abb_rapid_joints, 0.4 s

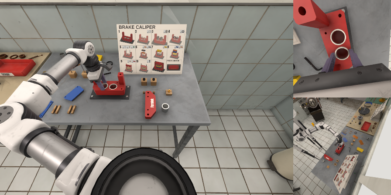R joints -68 91 92 87 83 86 75, 761 212 76, 0 -11 -99, -100 6 -1, 44. Torso joints 670. Base. Head -3 52. Camera 245 -4 604, 62 -3 -79, -5 -100 0
MoveAbsJ [-67.7,91.2,91.6,86.8,83.0,86.5,74.6], vmax, fine, tool0;
g_MoveTo 43.8;
Set_torso [669.5];
Set_base [0.0,0.0,0.0];
Set_head [-2.9,51.9];

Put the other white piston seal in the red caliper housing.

MoveAbsJ [-67.6,91.8,92.3,87.5,84.3,86.2,73.8], vmax, fine, tool0;
g_MoveTo 38.9;
